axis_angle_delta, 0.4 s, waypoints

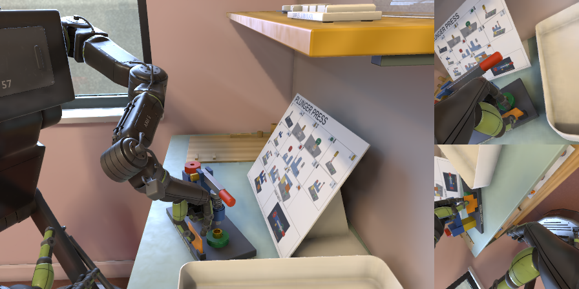R 417 -189 101, -41 90 17, 33 32 -89, 96, tips 15 -12 123, 21 106 124, 4 106 125, -13 107 122, -28 104 102. L 564 -2 74, 9 3 -99, -55 -83 -8, 4, tips 15 -33 124, 16 -60 125, 7 -44 71, -10 -40 62, -22 -39 57. Base. Camera 888 -500 504, -44 82 -37, 88 47 -3

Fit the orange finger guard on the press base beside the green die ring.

right position: 0.0 0.0 0.0
left position: -4.6 -2.9 3.0; rotation: 0.77 0.61 -0.20 0.1; gripper: 2.5; thumb: -0.1 1.4 0.0; index: -0.1 -1.4 0.0; middle: -0.1 0.0 0.2; ring: 0.0 0.0 0.4; little: 0.1 0.0 0.2
base: 0.0 0.0 0.0
